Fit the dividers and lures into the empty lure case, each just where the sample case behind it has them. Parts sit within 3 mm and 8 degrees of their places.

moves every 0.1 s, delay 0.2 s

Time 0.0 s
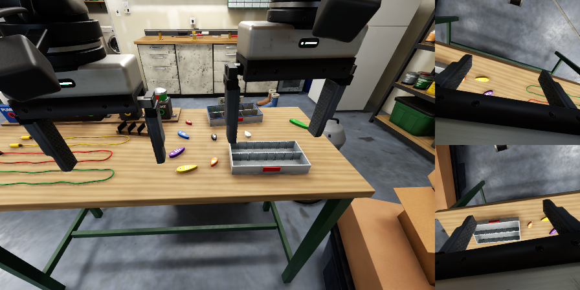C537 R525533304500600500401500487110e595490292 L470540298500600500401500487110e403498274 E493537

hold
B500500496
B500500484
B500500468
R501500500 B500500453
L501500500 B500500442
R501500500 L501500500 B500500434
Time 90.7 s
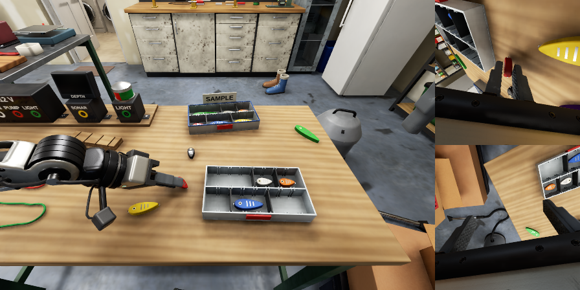C544 R582535295500600500402500518110e629507248 L482588312568569526427561530024e381534268 E506545

hold
L500500500
L498499501500499500500
L496497502499498500500
L492494503498497501500
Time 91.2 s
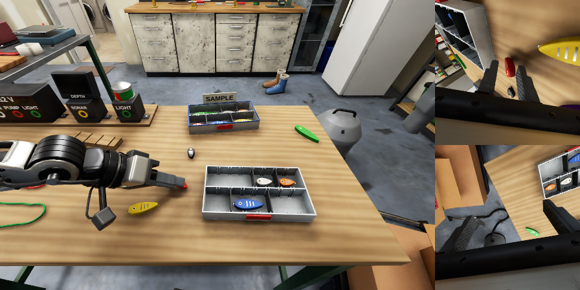C544 R582535295500600500402500518110e629507248 L481588312568569526427561530030e381533268 E506545

L490492504497496502500
L491491505495491503500
L493491505492485505504
L495491503489481506500
L497491503487478507500
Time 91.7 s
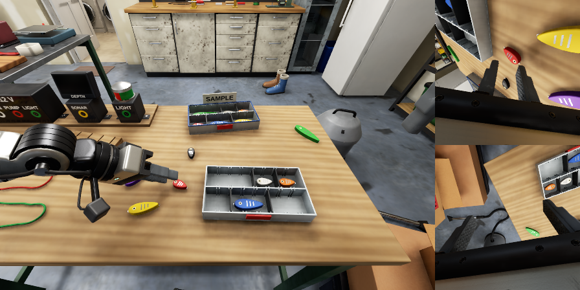C544 R582535295500600500402500518110e629507248 L477584314560574529421559514034e380532267 E506545

L499492503484474509500e514492533
L501495502483471510500e521490541
L503499502482468510500e528491545
L505503501480466511500
L506504500480466511500
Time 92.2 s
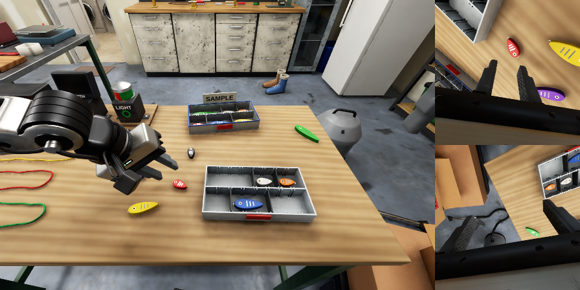C544 R582535295500600500402500518110e629507248 L477581315532590528419542458034e389528284 E506545

L507503499481467511500
L506502498483470510500e532492528
L505502498485475508500
L504501499489482505500
L503501499493489503500
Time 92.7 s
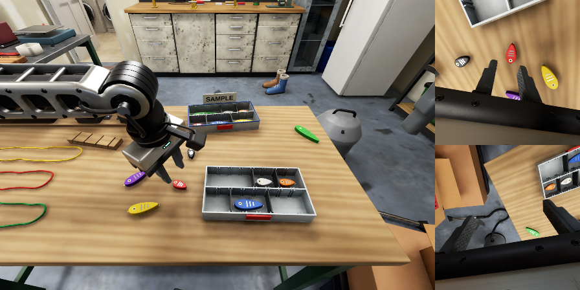C544 R582535295500600500402500518110e629507248 L480582315504600506453507412034e407525302 E506545

L501501499497495502500
hold
hold
L499505500500501500500
L499510500500502500500
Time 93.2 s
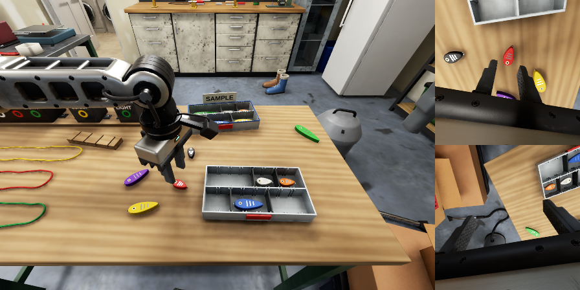C544 R582535295500600500402500518110e629507248 L481582315500600500462500407034e410525304 E506545

L499516499500503500500
L500518499501504500500
L500518499
L500514500
L500510500
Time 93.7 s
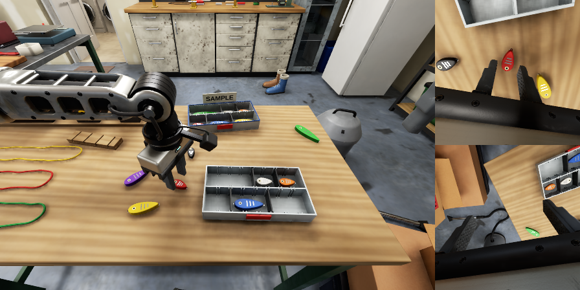C544 R582535295500600500402500518110e629507248 L481590314500600500458500409034e410528304 E506545

L500506500
L500503500
hold
hold
L500500500500500500482
